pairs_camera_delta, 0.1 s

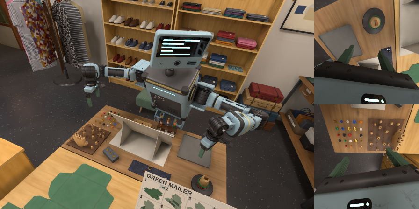R -430 -33 1046, -10 79 61, -10 60 -80, 110. L 265 261 843, -10 80 60, -77 31 -55, 71. Base. Camera 1703, 10 -79 -60

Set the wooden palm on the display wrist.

R: position x=+0 y=+0 z=+0 | L: position x=+0 y=+0 z=+0 | base forward=+4 left=-30 turn_left=+1.2
